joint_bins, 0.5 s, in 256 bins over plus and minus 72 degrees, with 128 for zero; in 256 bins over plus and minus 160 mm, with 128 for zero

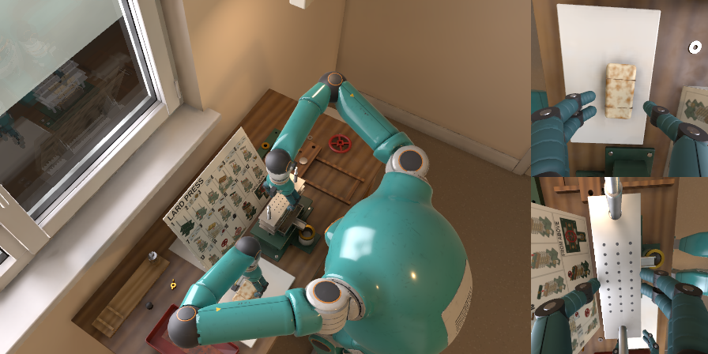R joints 118 50 -82 120 -81 87 94, 382 -60 201, -1 -9 -100, -100 0 1, 52, tips 0 -34 145, 12 35 146, -12 35 146. L joints 102 71 -96 136 -105 73 91, 345 199 74, 0 8 -100, 100 1 0, 65, tips 0 42 145, 12 -41 146, -12 -40 146. Torso joints 409. Base. Camera -7 602 1511, 31 -45 -84, -84 -55 -1

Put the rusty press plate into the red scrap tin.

127 128 127 128 127 127 128 116 128 106 133 128 147 131 128 147 131 128 129 128 128 128 128 128 133 128 128 128 128 128 128 128 128 128 128 128 128 128
